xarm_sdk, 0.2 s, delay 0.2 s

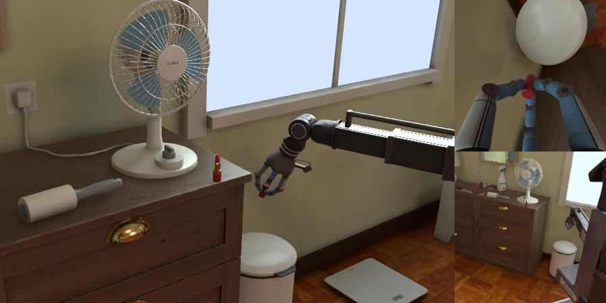R 801 -308 593, 42 -17 -89, 23 97 -8, 14, tips 0 -17 146, 12 7 146, -11 7 145. Camera 727 1349 1361, 11 -92 -37, -99 -13 3
arm.set_servo_cartesian([801.4, -308.4, 593.4, -174.9, 26.4, 168.9])
arm.set_gripper_position(81)
arm.move_thumb(0.0, -17.0, 145.8)
arm.move_index(12.2, 7.3, 145.7)
arm.move_middle(-11.0, 7.2, 145.4)

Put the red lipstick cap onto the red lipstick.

arm.set_servo_cartesian([801.4, -308.3, 641.3, -174.9, 26.3, 168.9])
arm.set_gripper_position(117)
arm.move_thumb(0.0, 9.5, 129.2)
arm.move_index(-19.3, -10.8, 119.2)
arm.move_middle(17.8, -13.3, 119.9)
